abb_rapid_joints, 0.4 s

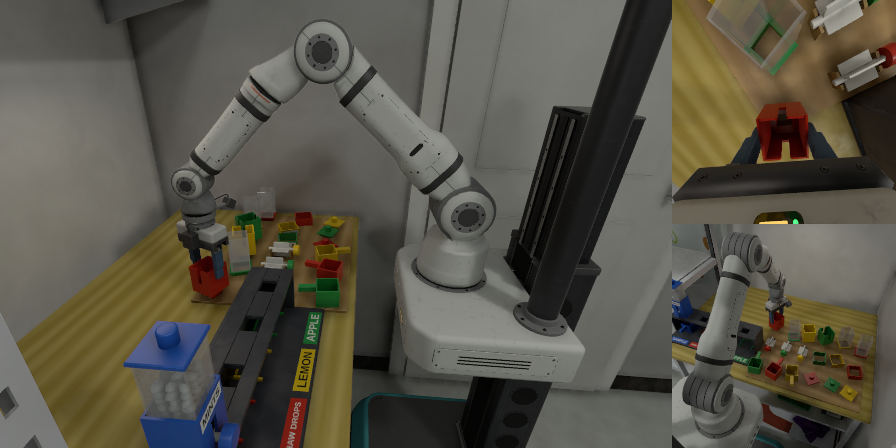R joints -1 40 98 0 42 -66, 624 9 83, 0 0 -100, -92 39 0, 59. Torso joints 504. Base. Camera 275 688 549, 6 -90 -43, -100 -8 2
MoveAbsJ [-0.9,40.2,97.5,-0.2,42.3,-65.9], vmax, fine, tool0;
g_MoveTo 58.9;
Set_torso [504.0];
Set_base [0.0,0.0,0.0];

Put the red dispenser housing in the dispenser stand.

MoveAbsJ [-1.9,35.5,97.3,-0.1,47.3,-63.0], vmax, fine, tool0;
g_MoveTo 51.6;
